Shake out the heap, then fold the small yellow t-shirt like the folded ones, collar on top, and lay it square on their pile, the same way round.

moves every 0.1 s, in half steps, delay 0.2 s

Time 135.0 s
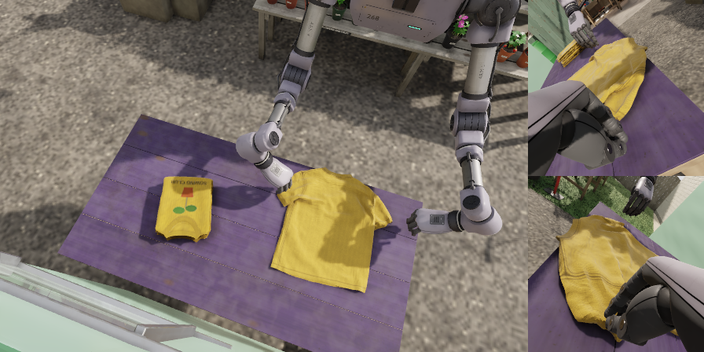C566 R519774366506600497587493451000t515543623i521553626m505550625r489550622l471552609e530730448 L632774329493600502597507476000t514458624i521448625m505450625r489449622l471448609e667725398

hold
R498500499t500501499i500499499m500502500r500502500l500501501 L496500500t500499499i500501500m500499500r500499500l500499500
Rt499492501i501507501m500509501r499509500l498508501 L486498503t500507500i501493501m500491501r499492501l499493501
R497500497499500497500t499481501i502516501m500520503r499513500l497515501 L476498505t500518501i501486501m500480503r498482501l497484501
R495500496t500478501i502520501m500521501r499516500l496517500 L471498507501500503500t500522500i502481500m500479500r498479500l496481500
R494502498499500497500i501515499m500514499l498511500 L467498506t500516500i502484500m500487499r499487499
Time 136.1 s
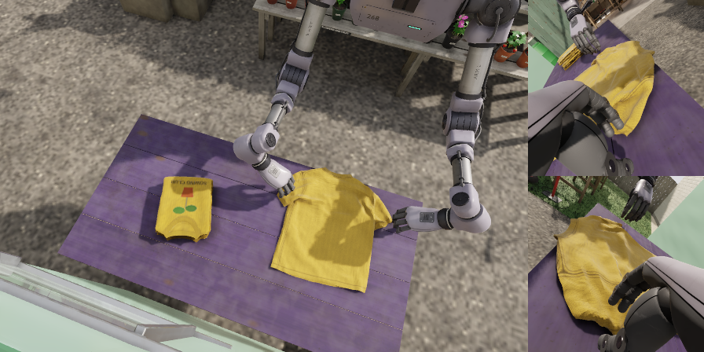C566 R518775365509600496587490451038t515520624i523574626m505573626r487572622l467572609e528730447 L622773331492600502597508476038t514480624i523426626m505427626r487428622l467427610e661727400

R500510500t501501501 L479502504501500503500t501499501i500501500
R500512500 L483506504
R500512500 L488512502
R501512498 L489520500
R500512500 L489526500
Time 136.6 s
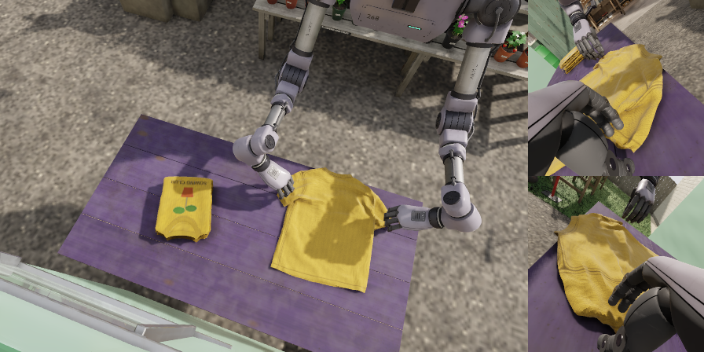C566 R518777365509600496587490451037t515521625i523573626m505573626r487573622l466573609e528730447 L616774332490599503596511476037t515479625i523428625m505427626r487427622l466427610e656727400

R500510500 L493526501
R500508500 L497520501
L500510500
hold
L500500500
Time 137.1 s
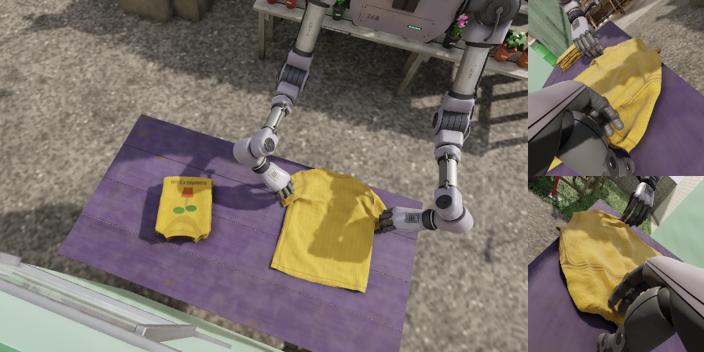C566 R518780365509600496587490451037t515521625i523573626m505573626r487573622l466573609e528729446 L614780332490599503596511476036t515479625i523428625m505427626r487427622l466427610e654727400

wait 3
R500502500 L500502500
R500506500 L500506500
R500506500 L500506500
R501504498 L500504500
R501504498 L500504500
R500506500
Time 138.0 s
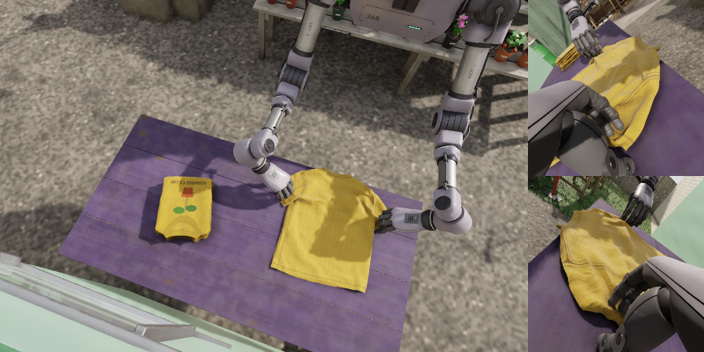C566 R518781365509600496587490451037t515521625i523573626m505573626r487573622l466573609e528729446 L614781332490599503596511476036t515479625i523428625m505427626r487427622l466427610e654727400

Rt499500500 L499506502
Lt499500499
Rt498500500
L499504502
Rt498500500
Rt497500499 Lt499500500
Rm500499500 Lt499500501
Rt499503500i500496500m500497500r500496500l501497500 Lt499499501i500503500m500504500r500503500l500502500
R502504501i499494500m500495500r501494500l501495500 Lt499497501i500505500m500506500r500505500l501504500
Rt500504501i499493500m500494500l501495500 Lt500495500m500506500l501504500
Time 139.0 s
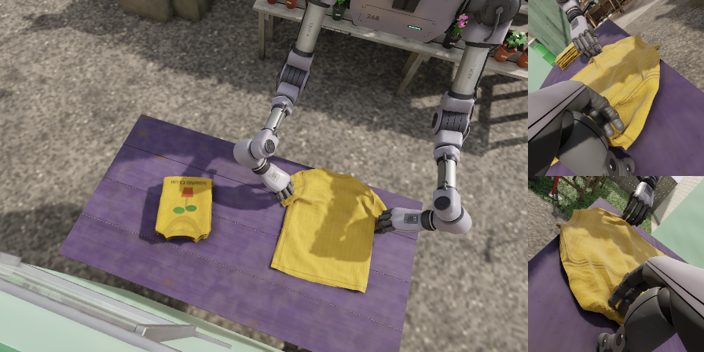C566 R518781365509600496587491451036t515521624i523573626m505573626r487573622l466573609e528729446 L614781332490599503596510476036t515479624i523428625m505427626r487427622l466427610e653727400

Rt500505500i499493500m500494500r501494500l501495500 Lt500494500i500505500m500506500r500505500l501505500
Rt500506500i499493500m500494500r501494500l501496500 Lt500494500i500505500m500506500r500505500l501505500
Rt500506500i499493500m500494500r501494500l501496500 Lt500494500i500505500m500506500r500505500l501505500
Rt500506500i499492500m500494500r501494500l501496500 Lt500494500i500505500m500506500r500505500l501506500
Rt500507499i499492499m500494499r501494500l501496500 Lt500494500i500505500m500506500r500505500l501506500
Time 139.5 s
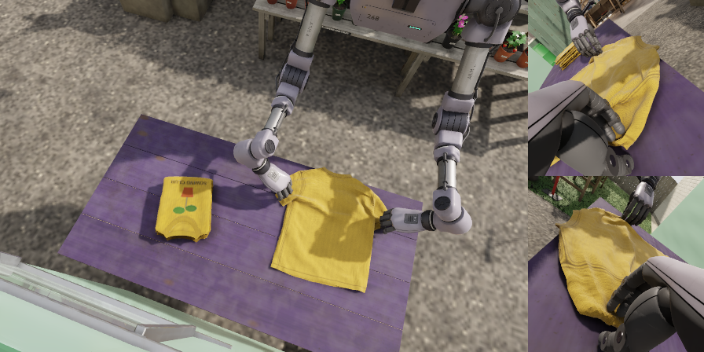C566 R518781364508600496587491451023t515525625i522563626m505564626r488563622l468566609e528729446 L614781332490599503596510476023t515475625i522436625m505437626r488435622l468434610e653727400

Rt500507500i499491499m500494500r501494499l501496500 Lt500494499i500505500m500506499r500505500l501506500
Rt500506500i499492499m500495500r501494499l501496500 Lt500493499i499505500m500506499r500505500l501506500
Rt500505500i499493499m500495500r501494500l501496500 Lt500494500i499505500m500506500r500505500l501506500
R498504504500500500500t500506500i499493499m500494500l501496500 Li499506500m500505500r500505500l501506500
R498506504t500506500m500495500r500495500l501496500 L499504502t500495500i499506500m500505500r500505500l501506500
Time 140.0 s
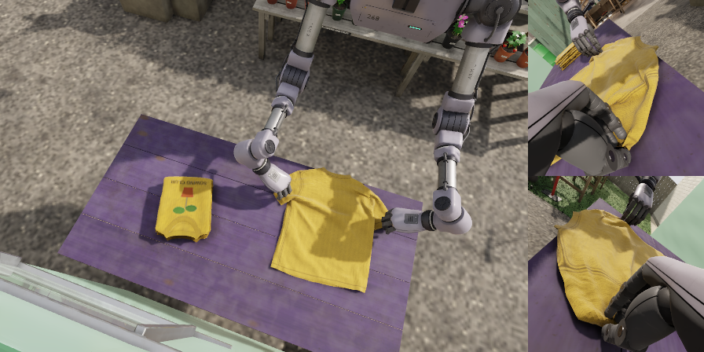C566 R518781364509599495587490451005t515534625i521553626m505556626r489554621l469559609e528729446 L614781332490599503596510476007t515466624i521443626m505446625r488443622l470443610e653727400

Rt500506500m500495500r500495500l501496500 Lt500494499i499506499m500505499r500505500l501506499
Rt500509499i500498500m500495500l501496500 Lt500493500i499506499m500504500r500505500
Rt501512496i499494498m500497499l501494500 Lr500505500
Rt503522492i499488495m500495497l501494500 Lt500492499l500501500
Rt504531486i499482492m500492495l501496500
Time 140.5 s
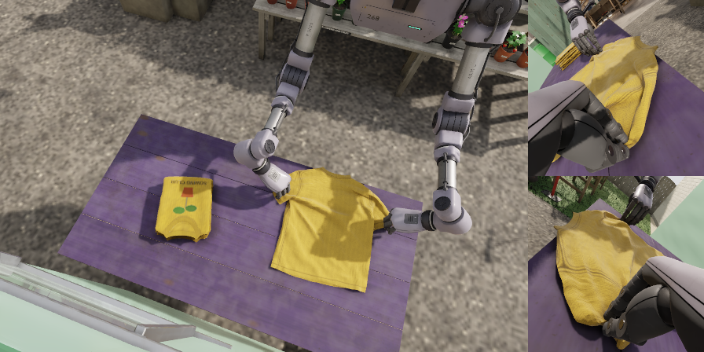C566 R518781364509599495587489452000t514537626i521550626m505550626r489548622l471554609e528729446 L614781332490599503596510476000t515463625i521448626m505453625r489450622l472451609e654727400

Rt504530487 Lt501482494i499510496m500504498
Lt503473489i499516494m500506496
Lt503469486i499518492m500507495
hold
Lm500506497
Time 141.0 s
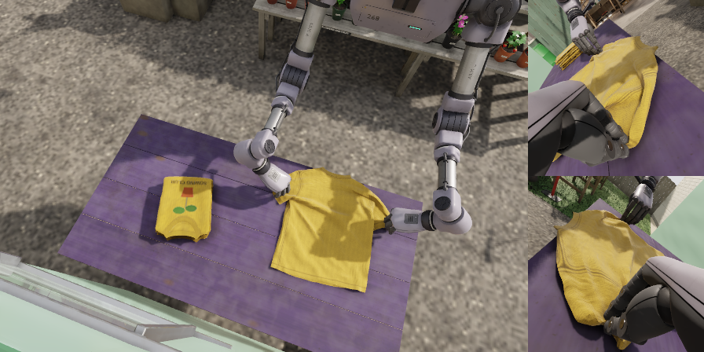C566 R518781364509599495587489452000t514539625i521550626m505550625r489547622l472548609e528729446 L614781332490599503596510476000t515461626i521450626m505454625r489453622l472452609e653727400

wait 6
L499506502
hold
hold
L499504502
hold
hold
R498496506 L502496501
R496486505 L506486500
R496478505 L512476498
R497472503 L516470498498502499500
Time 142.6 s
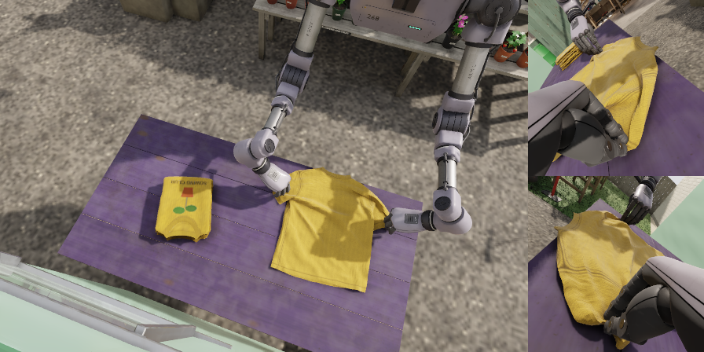C566 R518780365509599495587490451000t514539625i521550626m505550626r489547622l472548609e528730446 L614781332490599503596511476000t514459625i521449626m505454625r489453622l472452609e654727400

R498474504 L514472497
R498478504 L512478498
R499488502 L507486499
hold
L500500500
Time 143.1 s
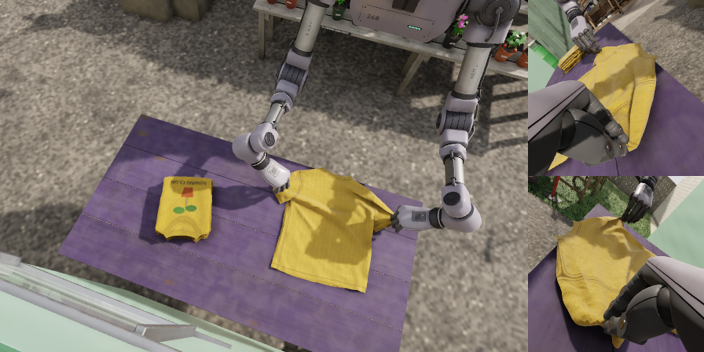C566 R517774366509599495587490451000t514539625i521550626m505551626r489547622l472548609e527730448 L617774332490599502596510475000t514459625i521449626m505454625r489453622l472452609e657727400

hold
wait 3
R497500501 L504500500
L510500498
R497498503 L514498497
L517498496
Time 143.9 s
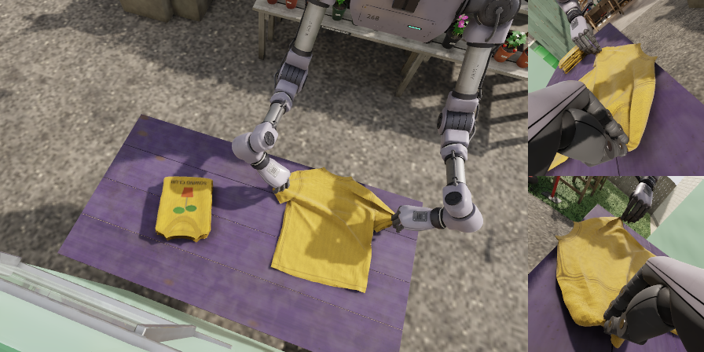C566 R517774366509599495587490451000t514539625i521550626m505551626r489547622l472548609e527730448 L618774332490599502596510475000t514459625i521449626m505454625r489453622l472452609e658727400

R498498504 L517498496
R498500504 L517500496
R497500503 L515500495
L512500497
hold
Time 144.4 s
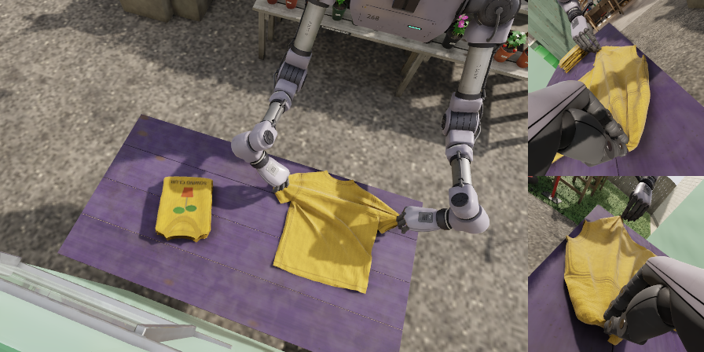C566 R516774367509599495587490451000t514539625i521550626m505551626r489547622l472548609e526730449 L622774331490599502596510475000t514459625i521449626m505454625r489453622l472452609e661726399

hold
hold
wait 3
R505492504 L501492507
R511484511 L500484515
R515484517 L502484520
